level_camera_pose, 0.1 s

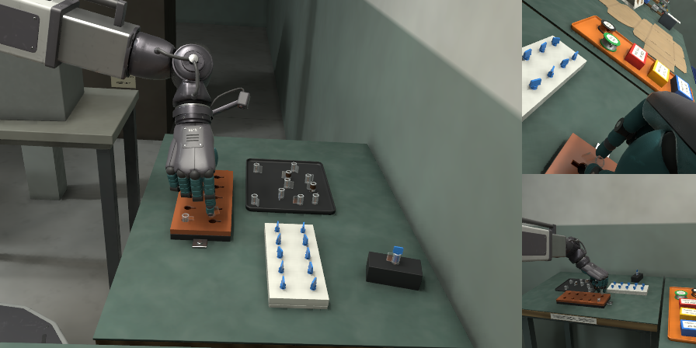R -63 442 721, 9 100 0, 4 -1 -100, 0, tips 22 36 122, 22 59 122, 6 29 74, -8 26 66, -19 29 67. Base. Camera 495, 3 46 89, 100 -7 0
R484610430509600500504499400000t500500500i500500500m500500500r500500500l500500500 B500500500

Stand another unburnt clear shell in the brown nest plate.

R484610430509600500504500400000t500503499i500497499r499500502l502500498
